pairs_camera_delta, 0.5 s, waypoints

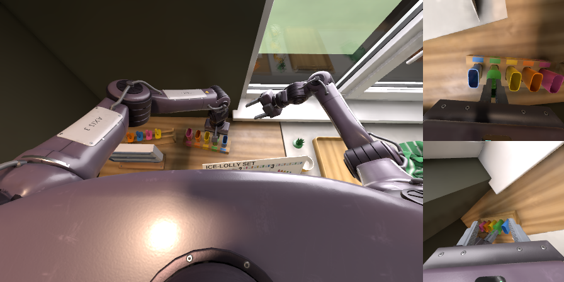R 200 -144 745, -61 17 77, 62 71 33, 65. L 26 -26 804, 0 41 91, -97 -21 9, 7. Base. Head 0 66. Camera 848, 0 -40 -92

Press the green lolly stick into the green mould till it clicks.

R: position x=+0 y=+0 z=+0 | L: position x=+0 y=+3 z=+6 grip=-7 | base forward=+0 left=+0 turn_left=+0.0
